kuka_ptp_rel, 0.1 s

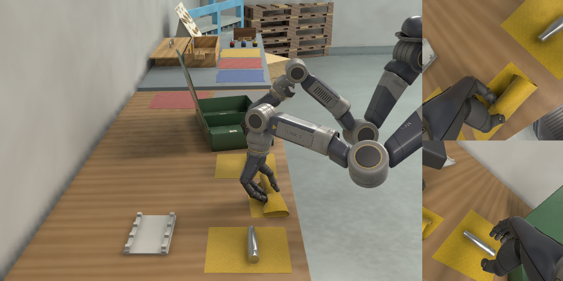R joints -23 42 16 92 -15 -95 1, 575 -116 952, -1 0 -100, 100 0 -1, 50, tips 15 14 124, 21 79 126, 4 79 125, -12 80 122, -28 81 109. L joints 16 64 -58 58 48 -96 27, 562 122 866, -54 3 -84, -84 5 54, 22, tips 20 -19 126, 23 -57 127, 10 -55 129, -13 -49 121, -28 -49 109. Torso joints 564. Base. Camera 621 1350 1542, 7 -92 -38, -100 -6 -4

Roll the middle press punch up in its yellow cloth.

R: GRIP(50.0)
L: PTP_REL {A1 0.25, A2 -0.29, A3 -0.06, A4 0.83, A5 -0.09, A6 -0.31, A7 0.38}
L: GRIP(6.9)
